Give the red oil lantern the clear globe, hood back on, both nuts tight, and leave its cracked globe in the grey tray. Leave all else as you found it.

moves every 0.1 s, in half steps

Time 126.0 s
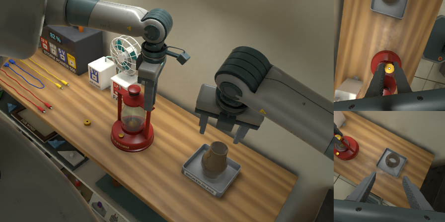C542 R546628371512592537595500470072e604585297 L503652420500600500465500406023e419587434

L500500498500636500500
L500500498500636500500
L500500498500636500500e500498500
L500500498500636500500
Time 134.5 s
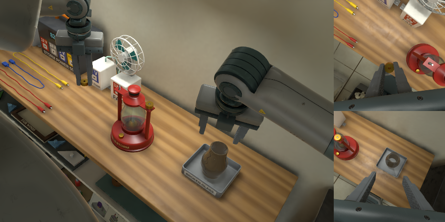C542 R546628371512592537595500470072e604585297 L451648440500600500599500517023e367585422

L575412498498382500500e578468534
L595438496500384500500
L605466495500392500500
L603482495500404500500
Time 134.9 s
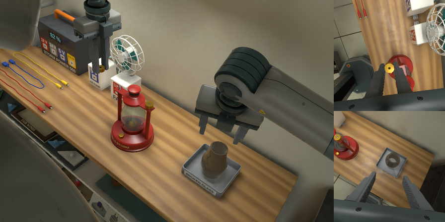C542 R546628371512592537595500470072e604585297 L463636440500600499569500572023e382580428

L581494497500424500500
L557500498502446500500
L530502496502470500500
hold
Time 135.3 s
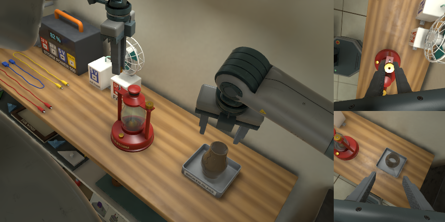C542 R546628371512592537595500470072e604585297 L477635440500600500531501595023e394580431

hold
hold
hold
L502504498
L502514498
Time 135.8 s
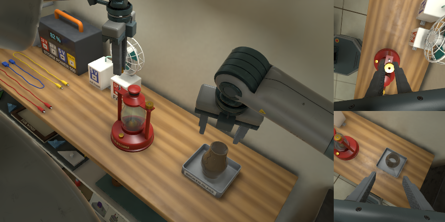C542 R546628371512592537595500470072e604585297 L478636440500600500528500596023e394580431

L499528496
L499538496
L499544496
L500542498
